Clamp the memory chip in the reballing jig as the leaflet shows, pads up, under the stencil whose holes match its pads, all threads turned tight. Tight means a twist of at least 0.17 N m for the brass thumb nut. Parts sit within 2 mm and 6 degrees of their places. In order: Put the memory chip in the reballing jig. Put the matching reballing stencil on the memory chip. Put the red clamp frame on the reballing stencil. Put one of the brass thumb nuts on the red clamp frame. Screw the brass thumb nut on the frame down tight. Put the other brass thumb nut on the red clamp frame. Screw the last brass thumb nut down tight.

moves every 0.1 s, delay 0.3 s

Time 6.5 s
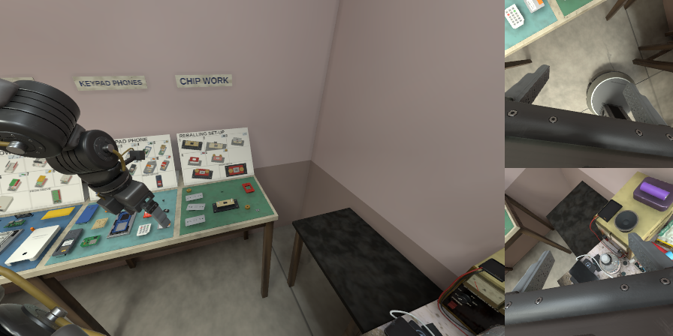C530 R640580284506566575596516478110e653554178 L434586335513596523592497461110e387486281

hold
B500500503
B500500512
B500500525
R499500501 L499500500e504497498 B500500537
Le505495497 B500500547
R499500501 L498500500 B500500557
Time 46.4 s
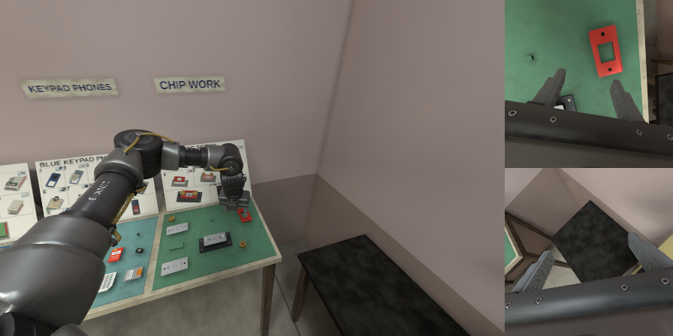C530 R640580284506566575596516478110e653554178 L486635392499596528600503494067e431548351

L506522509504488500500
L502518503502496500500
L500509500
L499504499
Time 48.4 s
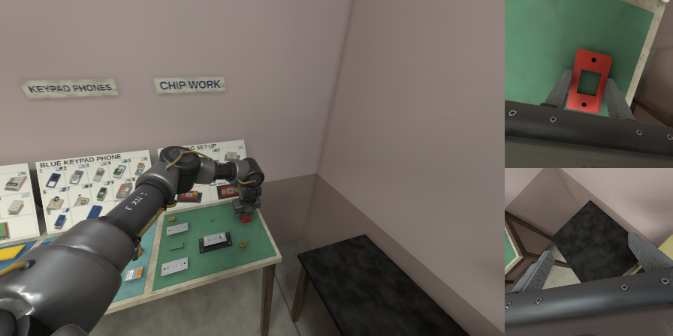C530 R640580284506566575596516478110e653554178 L492650402488593534594500534048e452560352

L499488499
L499476498499501500500
L495463494498508500500
L491462487496517501500
L484473480494527501500
L480489474493534501500
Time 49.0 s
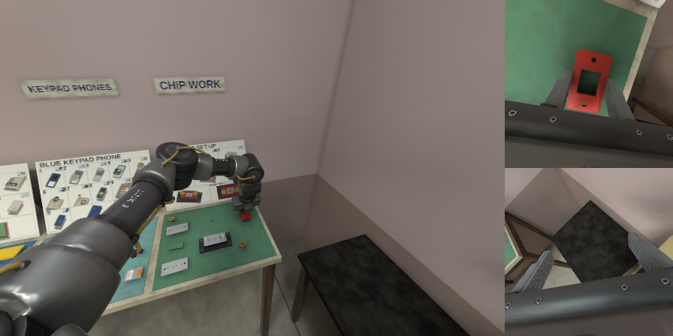C530 R640581284506566575596516478110e653554178 L492644402488593534594500533048e451557352

L477499471493538500500
L478501470494539499500e447494491
L478501470496539498500e447495488
L478500469498540498500
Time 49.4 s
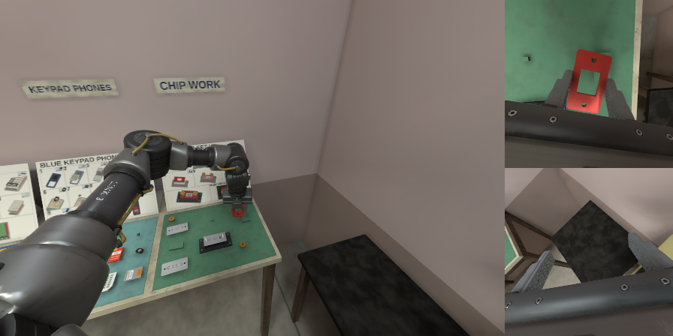C530 R640581284506566575596516478110e653554178 L486635395497595530600502502048e436549352

L478500470499540497500
L478500470501540496500
L479501472502538495500
L480502473503535495500
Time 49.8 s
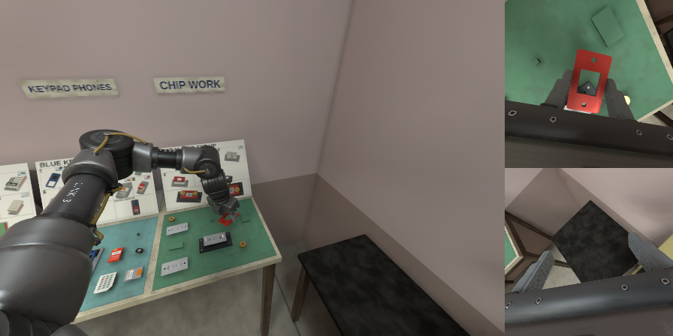C530 R640580284506566575596516478110e653554178 L478635383513597522587500450048e415547348

L483506477503529495500
L487510483503523496500
L493511490502514497500
L497510495
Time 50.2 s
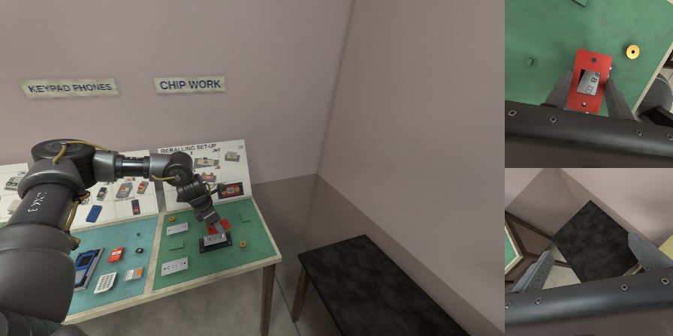C530 R640580284506566575596516478110e654554178 L469636370529595513545498411048e397549340

L499506499
hold
hold
hold
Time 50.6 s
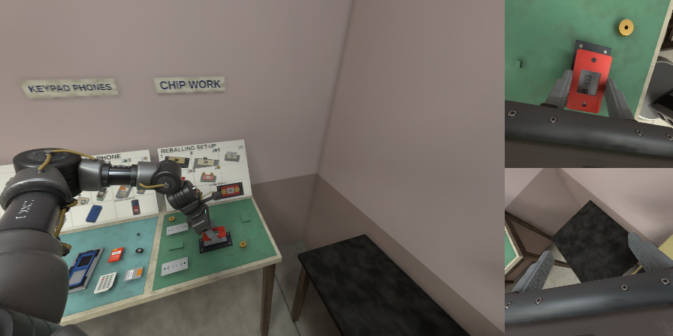C530 R640580284506566575596516478110e654554178 L466640367535593510529499404048e389553335

hold
L500502499
L501503499
L501504499e501499501
L500505500e501499501
L499506500
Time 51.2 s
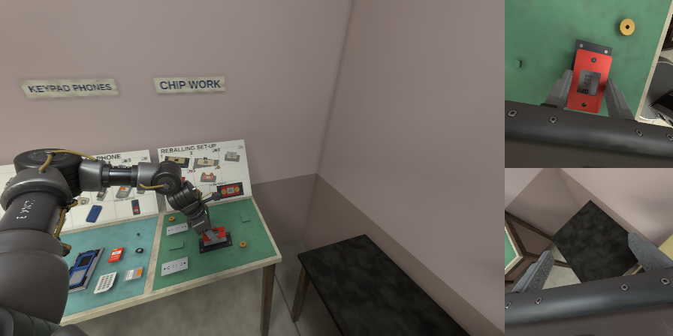C530 R640580284506566575596516478110e653554178 L466640367535593510530499404048e389553335

L500506500
L500506500
L500506500
L499506500
